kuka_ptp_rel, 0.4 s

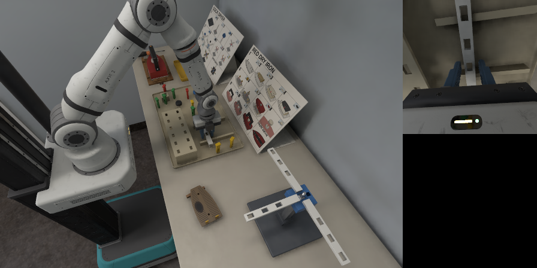R joints -8 43 121 0 16 -81, 492 62 37, -1 0 -100, 100 -2 -1, 34. Torso joints 569. Base. Camera 306 -519 811, 16 60 -78, 95 -31 -4

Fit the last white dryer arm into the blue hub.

PTP_REL {A1 0.01, A2 0.01, A3 -0.12, A4 0.01, A5 0.15, A6 -0.01}
GRIP(0.3)
